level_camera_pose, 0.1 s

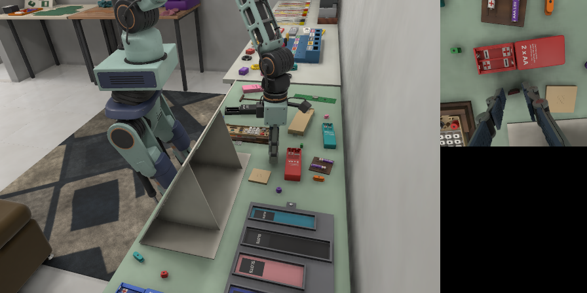R 126 557 774, 0 100 0, -10 0 -100, 33. Base. Camera 588, -3 56 83, 100 6 0
R532639444500600500490500400033 B500500500

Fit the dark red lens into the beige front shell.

R532639444500600500490500400019
